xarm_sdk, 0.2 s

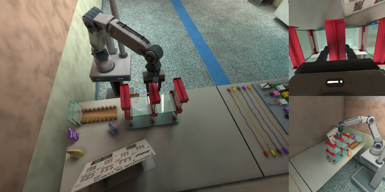R 482 385 1204, 20 3 -98, 11 -99 -1, 55. Base. Camera 907 322 1825, -53 1 -85, 4 100 -1
arm.set_servo_cartesian([481.9, 385.1, 1203.8, -179.7, -11.6, 6.2])
arm.set_gripper_position(427)
base.move(0.0, 0.0, 0.0)

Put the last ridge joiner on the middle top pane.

arm.set_servo_cartesian([481.3, 384.4, 1198.0, -179.8, -11.8, 6.0])
arm.set_gripper_position(349)
